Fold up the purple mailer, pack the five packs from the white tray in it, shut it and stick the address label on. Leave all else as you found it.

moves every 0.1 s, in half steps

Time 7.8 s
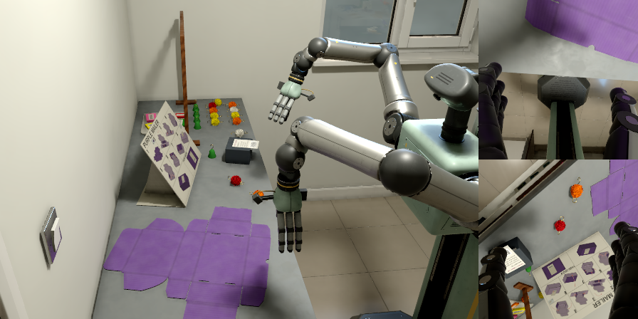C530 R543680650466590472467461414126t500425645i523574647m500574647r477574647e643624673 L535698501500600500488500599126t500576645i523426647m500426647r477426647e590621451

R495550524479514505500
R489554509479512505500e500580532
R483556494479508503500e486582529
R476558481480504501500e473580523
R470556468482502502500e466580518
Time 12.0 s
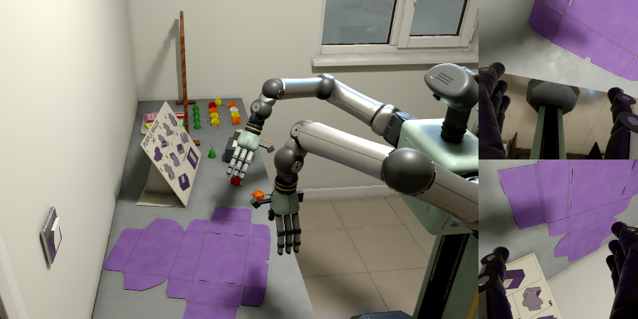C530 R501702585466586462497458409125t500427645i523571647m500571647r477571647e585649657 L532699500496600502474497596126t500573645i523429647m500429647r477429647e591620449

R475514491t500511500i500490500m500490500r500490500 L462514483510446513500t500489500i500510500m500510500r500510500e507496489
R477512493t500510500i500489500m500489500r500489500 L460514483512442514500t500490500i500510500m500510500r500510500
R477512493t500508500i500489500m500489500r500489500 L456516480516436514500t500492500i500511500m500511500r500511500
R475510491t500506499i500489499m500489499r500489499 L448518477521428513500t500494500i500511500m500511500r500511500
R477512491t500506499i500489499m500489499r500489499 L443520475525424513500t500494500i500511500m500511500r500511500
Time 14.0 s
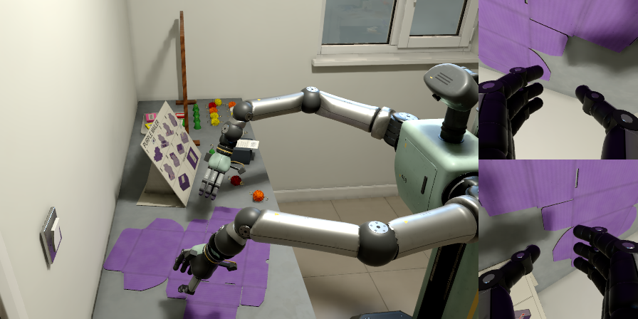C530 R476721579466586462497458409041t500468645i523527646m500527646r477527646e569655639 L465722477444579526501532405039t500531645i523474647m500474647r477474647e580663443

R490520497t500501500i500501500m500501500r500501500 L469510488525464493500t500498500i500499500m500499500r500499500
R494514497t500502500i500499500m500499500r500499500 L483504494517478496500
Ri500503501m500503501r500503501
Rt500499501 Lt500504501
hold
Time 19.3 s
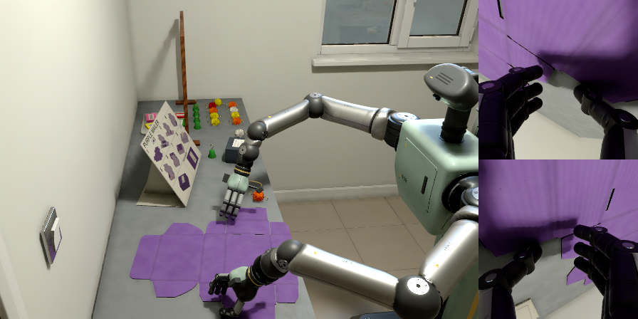C530 R495741577470586459507459409039t500471645i523527647m500527647r477527647e577665651 L493741475439577518528542414038t500528645i523473647m500473647r477473647e599680418

R551498494500492498500 L581502494502492498500
R547498494500492498500 L579502496500492498500
R543498493500492500500t500499500e512494516 L573502497500492498500
R541498493500492500500 L569502497500494500500
R539498495500494500500 L563502496500494500500
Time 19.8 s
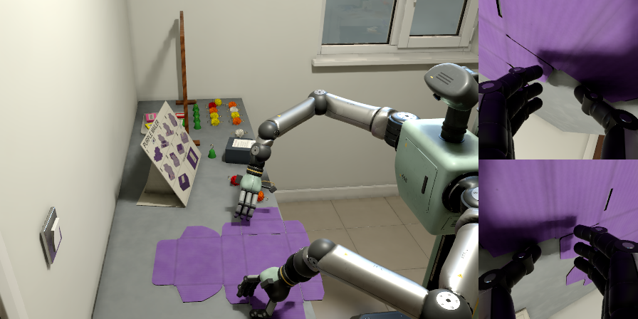C530 R507741576473586457514459410040t500470645i523527647m500527647r477527647e582664656 L513741474438577514534543416038t500529645i523473647m500473647r477473647e610680409

R535498494500494500500t500501500 L555502497
R529498496 L547502498500496498500
R525498497500496500500 L540502499502496498500
R521500497500496500500t500501500 L534502498502496500500
R519498496 L530502500500496500500
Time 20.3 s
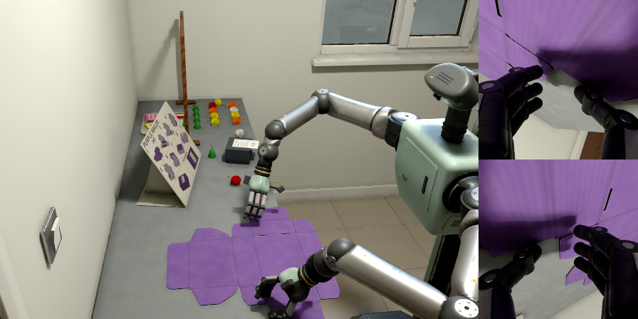C530 R514741575475586456517459410039t500470645i523527647m500527647r477527647e584665659 L525741473438577512537543418038t500529645i523473647m500473647r477473647e616680405

R512498498500498500500 L518502498
R506498501
Lt500503501
hold
hold
R502500498
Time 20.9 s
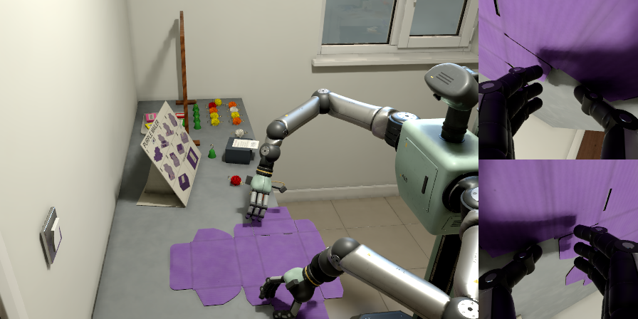C530 R516741575476586455518459411039t500471645i523527647m500527647r477527647e585665660 L527741473438577511539543418038t500529645i523473647m500473647r477473647e617680404

Re497494496 Le496492501
Re497490496 Le498488502
Re497488496 L502504500e500488502
R500500500e495486495 Le502488502
Re495484495 Le501486504
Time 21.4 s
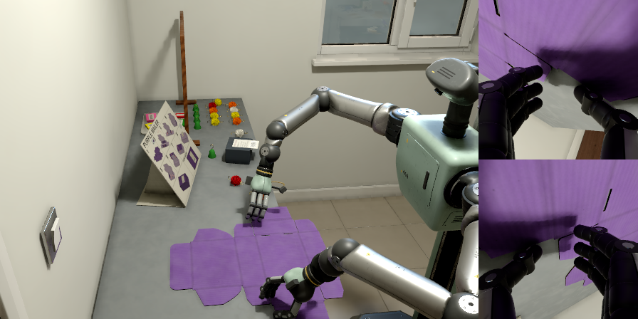C530 R516742574476586455518459411039t500471645i523527647m500527647r477527647e585662659 L527741473438577511539543418038t500529645i523473647m500473647r477473647e617676404

Re495480495 Le501484504
Re495480495 Le501482504
Re495478493 Le501482504
R504500500e495478493 Le501482504
Re495478493 Lt500504501e501482506
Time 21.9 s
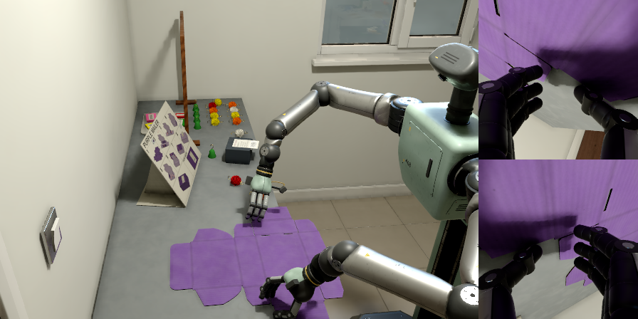C530 R516742574476586455518459411038t500471645i523527647m500527647r477527647e584656658 L527741473438577511539543418038t500529645i523473647m500473647r477473647e618671405

Re493478491 Le499480506
Re493480491 L502504500e499480506
Re493482491 Le499482506
Re493482491 Le499482506
R502498500e493482491 Le499482506
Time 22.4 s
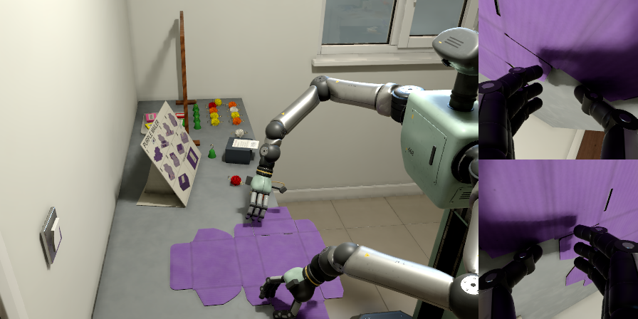C530 R516742574476586455518459411038t500471645i523527647m500527647r477527647e583650657 L527741473438577511539543418038t500529645i523473647m500473647r477473647e619665406

Re493480491 Le499482508
Re493480489 Le499482508
Re493482489 L502502500e497484508
Re495488493 Le497490506
hold
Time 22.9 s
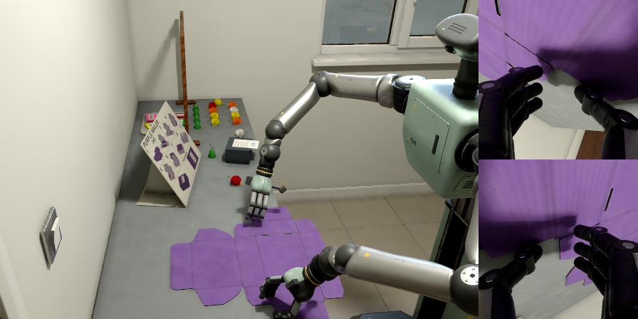C530 R516742574476586455518459411038t500471645i523527647m500527647r477527647e582645655 L527741473438577511539543418039t500529645i523473647m500473647r477473647e619660407

Re499498496 Le498498504
hold
hold
hold
R511468473506500497500 L490494499504506497500
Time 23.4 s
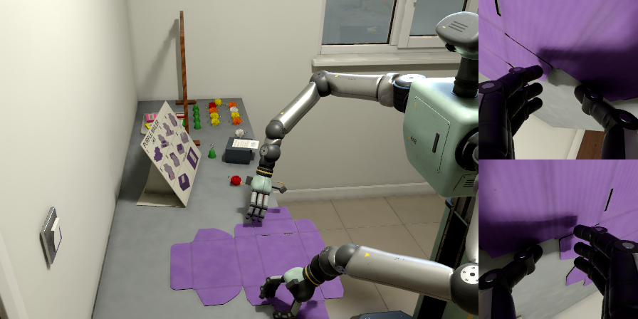C530 R516742575476586455518459411038t500471645i523527647m500527647r477527647e582645655 L527741473438577511539543418039t500529645i523473647m500473647r477473647e619659407

R527446445513500492500 L478488497509512493500t500503500
R552458424524500487500 L474488495513516490500t500501500
R575488419533500482500 L482492498518522488500t500498499
R583500418535498480500e429486390 L488494500520524486500
R585502418535498480500e431484372 L490494499520524486500
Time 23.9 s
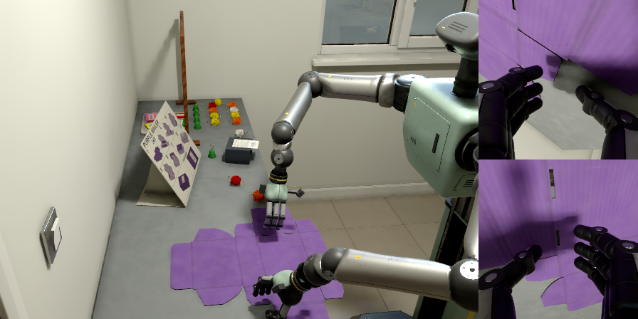C530 R531736557487596476515478404038t500471645i523527647m500527647r477527647e569640638 L522740473449580531529550418040t500531645i523473647m500473647r477473647e617657407

R587504418537500480500 L492494501520526486500
R584508422534500482500e451490345 L492496503518526486500t500499500
R557524447524500487500e472492382 L490496503518524486500
R532540474513500494500e489504430 L490496503518524486500
R513538494 L491496505518524486500
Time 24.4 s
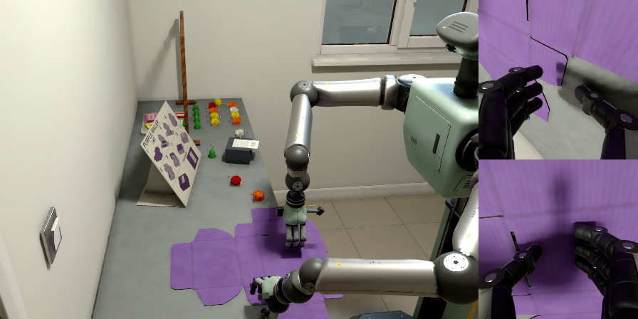C530 R548742541499600502513502401038t500471645i523527647m500527647r477527647e558638607 L520739474472577557516562423039t500529645i523473647m500473647r477473647e610655411

R506522503 L491496509520526486500
R503506504499500506500 L489494507520526486500
R506502501498500514500 L492496503518522486500
R506500501498500520500 L494494501509514491500
R506500503497500524500 L500496502502504498500
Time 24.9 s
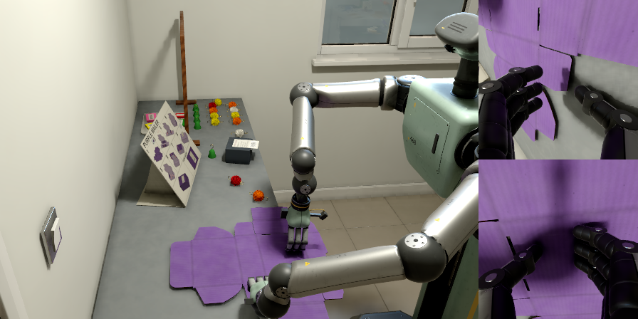C530 R548744542489599500513502401038t500471645i523526646m500527647r477527647e558640607 L517738474491571570510571430039t500529645i523473647m500473647r477473647e596654424

R506502503497500524500 L504496502500500500500
R506502503498500520500
R504502502498500516500i500502501
R504502502499500512500i500503501
hold
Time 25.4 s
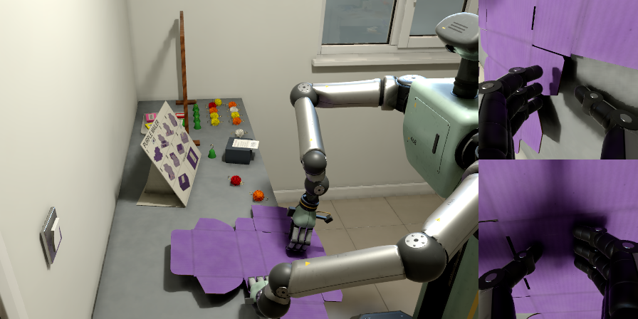C530 R549744542475597498513501401038t500471645i523526646m500527647r477527647e559640608 L518738475491570570510571430039t500529645i523473647m500473647r477473647e596654424

L501498506
Ri500503501 L499498528
R500502502502500498500i500504501 L496498552
R498502502503500490500 L496494562494500499500
R496502501502500480500 L498488562484500498500
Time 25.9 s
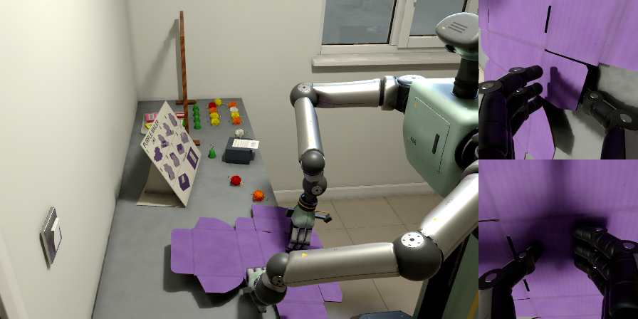C530 R549744542480598499513502401038t500471645i523527646m500527647r477527647e558640607 L517738485491573568511569428039t500529645i523473647m500473647r477473647e594655426

R496500501503500474500 L497474560470500496500
R496500501503500472500i500503501 L496462562460500495500
R498502502503500478500 L494468568460500495500
R500502502502500484500i500501500 L493482576466502496500e448462576
Ri500498500 L492504578472502497500t500498500
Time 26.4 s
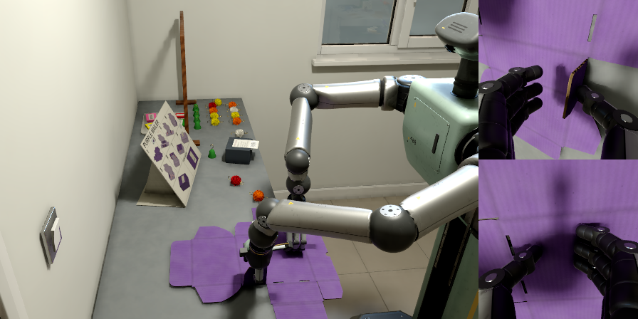C530 R548744541500600502513502401038t500471645i523530647m500527647r477527647e558640606 L515732502495591542512542410040t500531645i523473647m500473647r477473647e584647437

L491520569478500497500t500497500
R502500502500500500500i500498500r500501500 L497532556486500498500
L497532538
Rr500501500 L500522518
Ri500498500 Lt500498500
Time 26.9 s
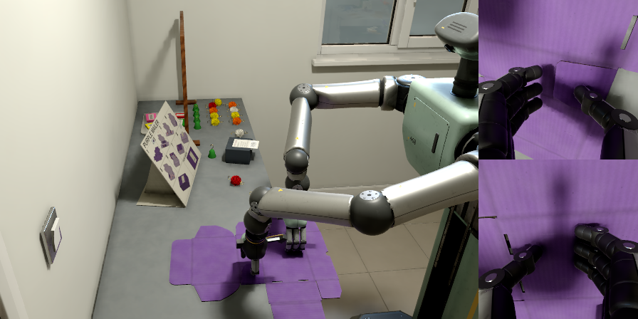C530 R548744542500600501513501401038t500471645i523528647m500527647r477527647e558640606 L513739513496594534513534407038t500529645i523473647m500473647r477473647e578648452

Ri500498499
Rm500501500
hold
Ri500501500
hold
L500500502t500500499
Lt500501499
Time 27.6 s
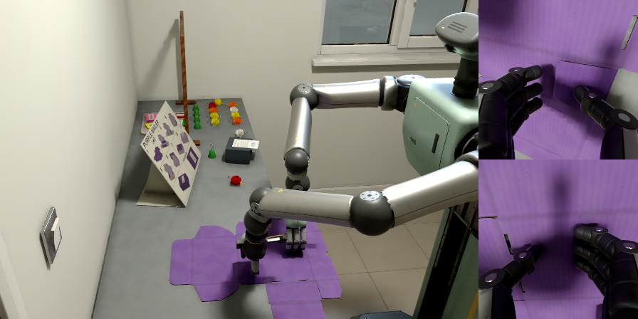C530 R548744542500600502513502401038t500471645i523527646m500527647r477528647e558640606 L513740513496594534513535407037t500528645i523473647m500473647r477473647e578648452

hold
Rr500499500 Lt500501500
hold
L502488496500502500500t500501501
L501468488500506500500t500502501
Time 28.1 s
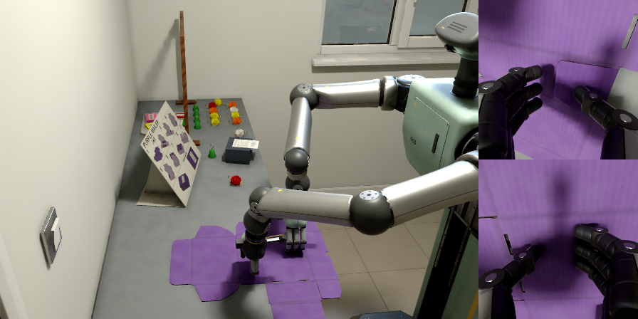C530 R548744542500600501513502401038t500471645i523527646m500527647r477528647e558640606 L513739513496594534512535407037t500528644i523473647m500473647r477473647e578648453

L501460474498508500500
L503468456
R500490500 L509480443494502499500
R500470500 L512484439490500499500t500499500
R486464500e498476500 L525466445492504501500
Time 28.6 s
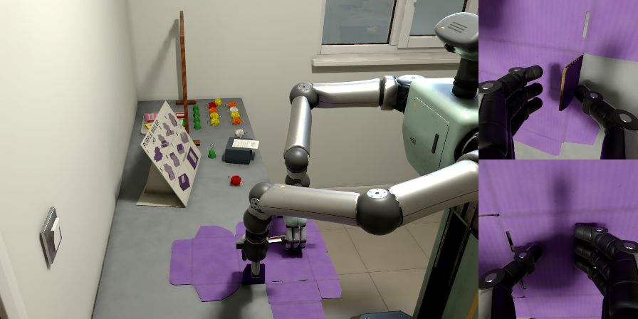C530 R548741542500600502513502401039t500471645i523527646m500528647r477527647e558639607 L514732500498595530509530405039t500530645i523473647m500473647r477473647e579642446

R462478501500502500500e497480490 L544434457495510505500
R439492500500504500500 L566432474492526515500
R429500501500506500500 L589464497483548524500
R441514503 L601496513476562529500e526478457
R466528502500502500500 L600504519474566531500
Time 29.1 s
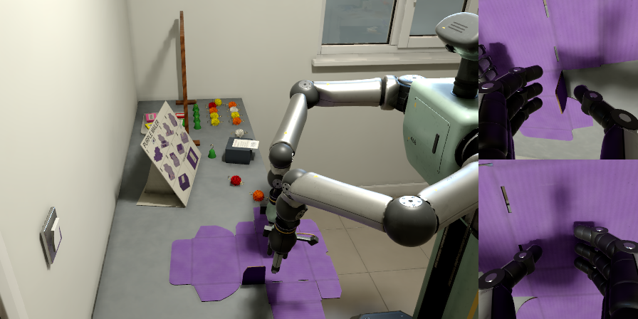C530 R533740542500600502510502401039t500471645i523527646m500528647r477527647e558637603 L532721495489597520474517405038t500529645i523473647m500473647r477473647e589634428

R486534502 L604508519472568533500
R496526501 L602508519472566533500
R500516502r500501500 L604510519472566533500
R501514504m500501501 L603512517474566533500
Ri500500501 L600518523472566531500e483512522
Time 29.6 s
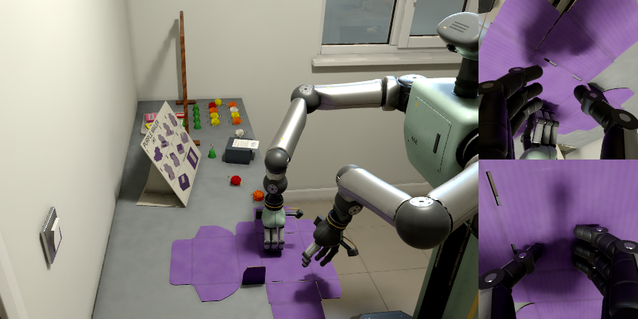C530 R531744541500600501510501400038t500471645i523527646m500527646r477526646e558640601 L560724499466594508424478440038t500529645i523473647m500473647r477473647e592634424

Rr500503501 L597528530472564531500e463520552
L583544545474554529500e435522605
Ri500501501m500502501 L558560556479534522500e421538645
Rr500504501 L533568563484522514500e439548664
Rm500503501 L514572564487514510500e462554646
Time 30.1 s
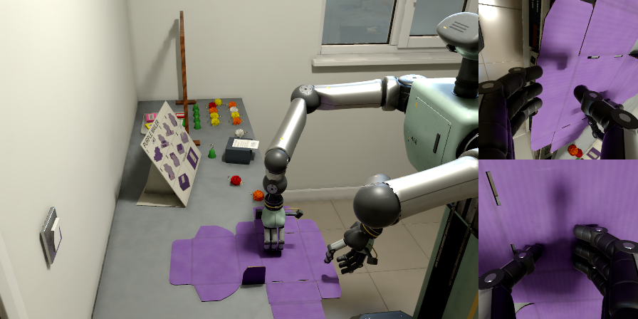C530 R531744541500600501510501400038t500471645i523527646m500526646r477526646e558640601 L579738511449585507415450483038t500529645i523473647m500473647r477473647e576642454

Rr500505502 L494562550489510509500e486546593
Ri500501501 L471538525e502516516
Rt500499501r500505502 L455508502498500500500e504486466
Rm500503502 L456472498499500496500e499460460
L468448502499500490500e500444468
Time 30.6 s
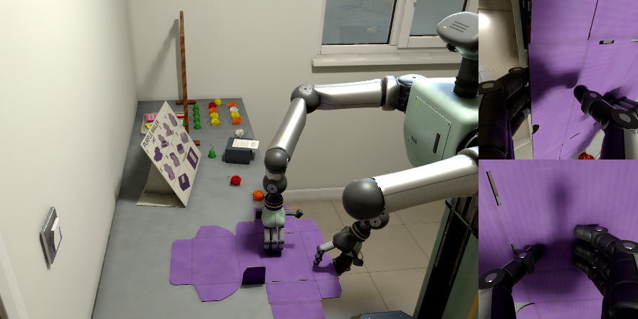C530 R531744541500600501510501400038t500471645i523527646m500527646r477526646e558640601 L571744517447584504416447490038t500529645i523473647m500472647r477471647e575644461

Rr500506502 L467438504500500484500e503434458
L457438503500500480500
L442448499503500476500r500505499
Rr500505501 L430462497505500474500i500503499m500504499r500506499
Rm500504501 L422480496505500476500i500504499m500505499r500507499
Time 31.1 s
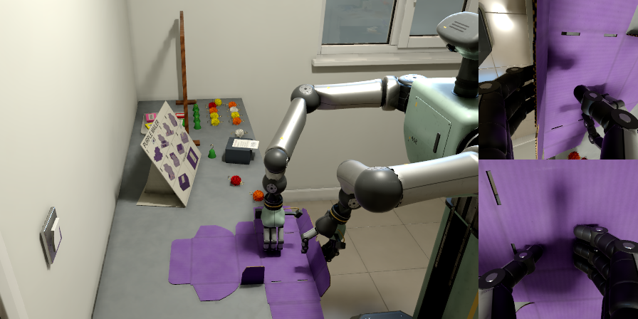C530 R530744541500600501509501400037t500471645i523527647m500527647r477527647e558640601 L561732517462592505408462490042t500529645i523470647m500469647r477469647e578630449

Rr500506501 L424496497502500480500i500505499m500506499r500508499
Ri500501501 L438508498501500488500i500505499m500506499
Rm500504501 L456512499503498494500i500506499m500506499r500507498
Rt500498500 L476508499502498498500m500506499r500506498
Li500506499
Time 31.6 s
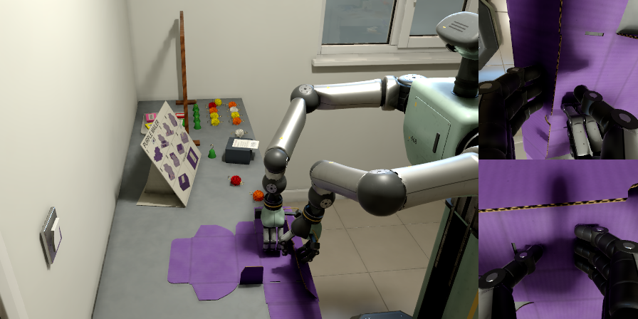C530 R530744541500600500509501400038t500472645i523528647m500527647r477528647e558640601 L546733517475596507404475490038t500529645i523471647m500473647r477475646e578631447

hold
L498500498r500501500
L506496499
Rr500504501 L530486500i500506499r500499501
L554480501m500502499r500497501e503484494
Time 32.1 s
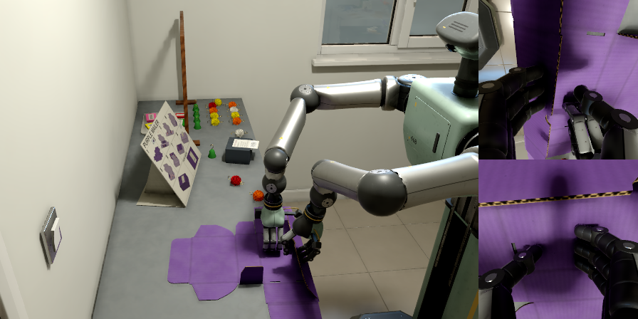C530 R530744541500600500509500400039t500471645i523528647m500527647r477528647e558640601 L549732517474596507404475490036t500529645i523474646m500475646r477476646e578631446

Ri500499500 L567490494500500500500i500503500r500497501
L561492479502502496500i500501500m500499500r500497501
L536472456513504494500m500498501
L522458436521506495500i500497500m500497501
L544470421520506499500i500497501
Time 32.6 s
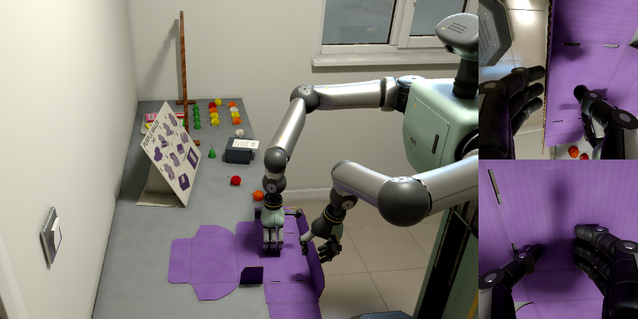C530 R530744541500600500509500400039t500471645i523528647m500527647r477528647e558640602 L561726508477596515403478490037t500529645i523476646m500474646r477473647e588627430

L573494416516504502500i500497501e604510378
L587512418509502505500
L579530433507500507500i500499500
L543558463503498508500
Rm500505500 L504568486499498508500
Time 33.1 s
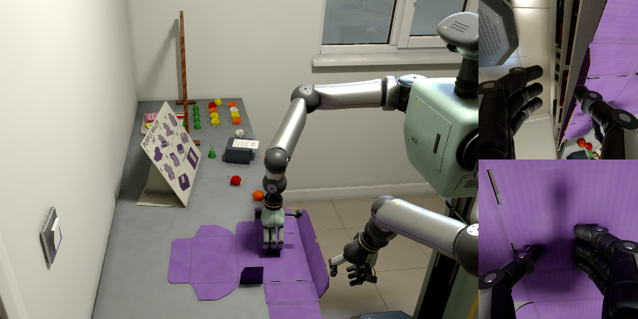C530 R530744541499600501509501400039t500470645i523528646m500527647r477528647e558640601 L579731490472593524404474490038t500529645i523473647m500473647r477473647e614635405

Rm500505501r500504501 L468548498
Rt500499501 L445516501500500500500
L436496508t500501500e465486520
Rm500503501 L437486520500500498500
L443486539
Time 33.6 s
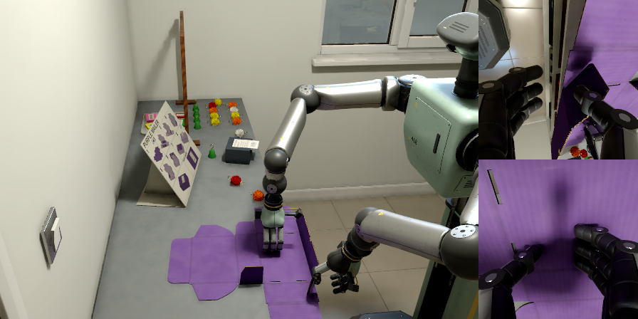C530 R530744541499600501509501400040t500470645i523528646m500528646r477528646e558640601 L566736491471593524404473489037t500528645i523473647m500473647r477473647e608637409

L455488553498500498500t500502500
Rm500502501 L474492561491500491500
Rt500499500 L487492559486500486500
Rt500499500 L496494536t500502500
Rt500499500i500499500
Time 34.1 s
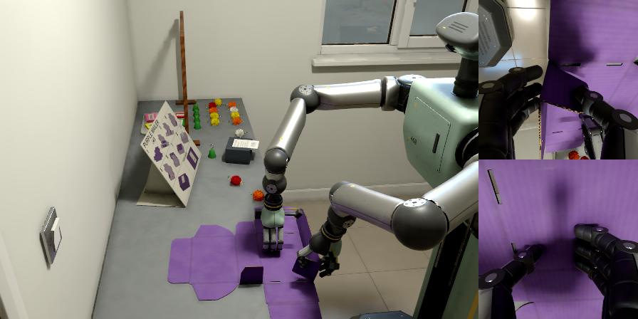C530 R530744541499600501509501400040t500471645i523528647m500528646r477528646e558640601 L559734504478596518403479491038t500529645i523473647m500473647r477473647e591634425

Rt500500501
Rt500500501m500501501 L502500500
hold
Rt500500499i500498501m500501501
Rt500500499
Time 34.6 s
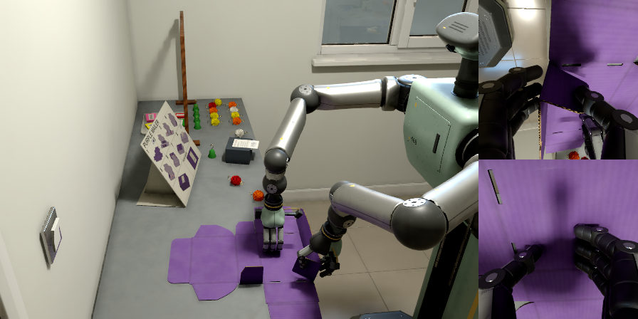C530 R530744541499600501509501400040t500471645i523528647m500529647r477528647e558640601 L559734504478596518403479491039t500530645i523473647m500473647r477472647e591634425

Rm500500501 Li500501500m500501500r500502500
Rr500503502 L500500512496500500500t500496500i500505500m500504500r500505500
L503500527490500501500t500495500m500505500r500506500
L504500533486500502500i500506500m500505500r500501500
Ri500500501 L504500531486498500500t500501500i500506500m500505500
